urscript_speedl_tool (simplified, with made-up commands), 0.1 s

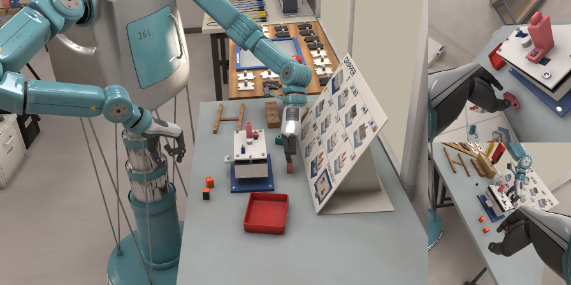R -167 647 1021, 0 100 1, 92 0 40, 19, tips 15 23 124, 15 70 125, 7 44 74. L 149 738 1152, 0 100 0, 18 0 98, 16, tips 15 -25 125, 15 -69 126, 7 -44 74. Base. Camera 1599, -4 51 86, 100 9 0

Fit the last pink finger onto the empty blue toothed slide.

right: speedl(in_tool([0.000, 0.000, 0.000, 0.00, 0.00, 0.00]), a=5)
right: rq_move(205)
right: set_thumb([0.000, 0.000, 0.000])
right: set_index([0.000, 0.000, 0.000])
right: set_middle([0.000, 0.000, 0.000])
left: speedl(in_tool([-0.001, 0.004, 0.069, 0.00, 0.00, 0.00]), a=5)
left: rq_move(211)
left: set_thumb([0.000, 0.000, 0.000])
left: set_index([0.000, 0.000, 0.000])
left: set_middle([0.000, 0.000, 0.000])
set_base([0.000, 0.000, 0.00])
